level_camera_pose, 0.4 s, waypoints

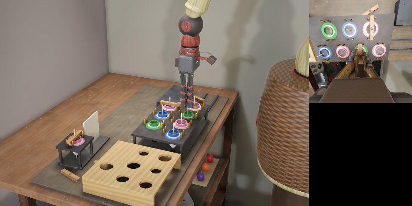R 121 547 1220, 0 100 -1, 39 1 92, 13. Base. Camera 687, 0 41 91, 100 0 0
R530637555500600499539501592013 B500500500

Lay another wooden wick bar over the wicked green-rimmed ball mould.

R531643555500600499539501592008
